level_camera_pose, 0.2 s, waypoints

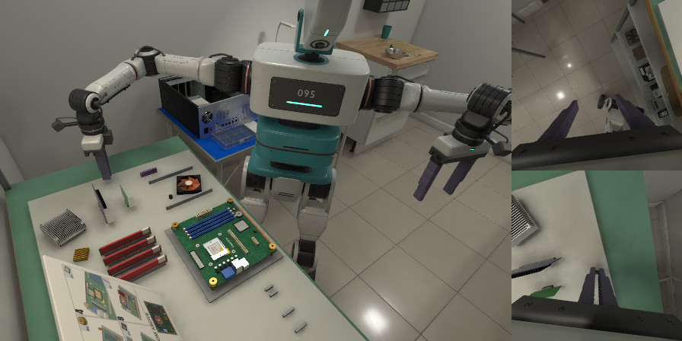R -444 661 759, -1 100 -1, -23 1 97, 8. L 506 504 579, 0 100 0, -95 0 -31, 90. Base. Camera 703, 4 63 78, 100 -7 0
R389665440499600499477501597008 L627626395500600500405500469090 B500500500

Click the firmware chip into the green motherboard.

R400663436500600499472501596000
